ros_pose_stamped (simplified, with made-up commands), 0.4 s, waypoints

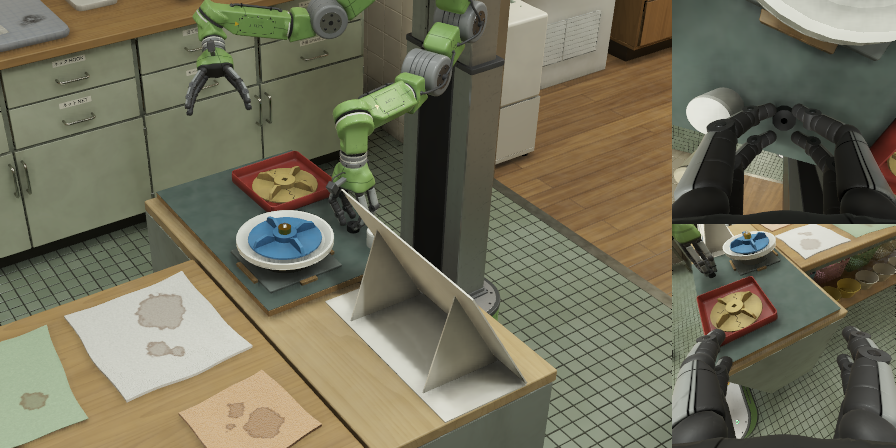R 516 -147 155, 36 72 -59, 88 -48 -5, 126, tips 18 -74 147, 18 74 147, -18 74 147, -18 -74 147. L 443 340 50, -1 0 -100, 30 -95 0, 17, tips 18 16 147, 18 -17 147, -18 -17 147, -18 17 147. Base. Camera 1586 1968 1353, -47 -69 -55, -83 56 0
right_pose: {position: {x: 0.5160, y: -0.1465, z: 0.1550}, orientation: {x: -0.772, y: -0.446, z: -0.377, w: 0.251}}
right_gripper: {position: 0.1261}
right_thumb: {thumb_x: 0.0184, thumb_y: -0.0738, thumb_z: 0.1467}
right_index: {index_x: 0.0184, index_y: 0.0736, index_z: 0.1467}
right_middle: {middle_x: -0.0184, middle_y: 0.0736, middle_z: 0.1467}
right_ring: {ring_x: -0.0184, ring_y: -0.0737, ring_z: 0.1467}
left_pose: {position: {x: 0.4431, y: 0.3402, z: 0.0498}, orientation: {x: -0.988, y: -0.153, z: 0.004, w: 0.001}}
left_gripper: {position: 0.0170}
left_thumb: {thumb_x: 0.0184, thumb_y: 0.0162, thumb_z: 0.1468}
left_index: {index_x: 0.0184, index_y: -0.0168, index_z: 0.1466}
left_middle: {middle_x: -0.0184, middle_y: -0.0165, middle_z: 0.1469}
left_ring: {ring_x: -0.0184, ring_y: 0.0169, ring_z: 0.1468}
base: {forward: 0.0000, left: 0.0000, turn_left: 0.000}

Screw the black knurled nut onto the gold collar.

right_pose: {position: {x: 0.5159, y: -0.1464, z: 0.1552}, orientation: {x: -0.771, y: -0.446, z: -0.378, w: 0.251}}
left_pose: {position: {x: 0.4429, y: 0.3400, z: 0.0357}, orientation: {x: -0.988, y: -0.153, z: 0.002, w: 0.001}}
left_gripper: {position: 0.0050}
left_thumb: {thumb_x: 0.0184, thumb_y: 0.0099, thumb_z: 0.1466}
left_index: {index_x: 0.0184, index_y: -0.0113, index_z: 0.1464}
left_middle: {middle_x: -0.0184, middle_y: -0.0104, middle_z: 0.1467}
left_ring: {ring_x: -0.0184, ring_y: 0.0099, ring_z: 0.1467}
base: {forward: -0.0001, left: 0.0002, turn_left: 0.000}
